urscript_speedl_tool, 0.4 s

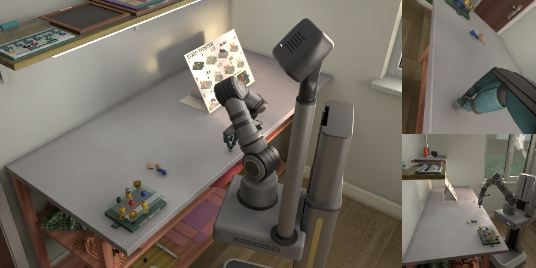R 132 1081 1488, 0 100 0, -98 0 -18, 0, tips 12 34 105, 13 46 106, 5 37 58. Base. Camera 1110, 0 57 82, 100 0 0

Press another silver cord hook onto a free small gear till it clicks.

speedl(in_tool([0.042, 0.064, -0.063, 0.00, 0.00, -0.26]), a=5)
rq_move(255)
set_thumb([0.000, 0.000, 0.000])
set_index([0.000, 0.000, 0.000])
set_middle([0.000, 0.000, -0.004])
set_base([0.000, 0.000, 0.000])
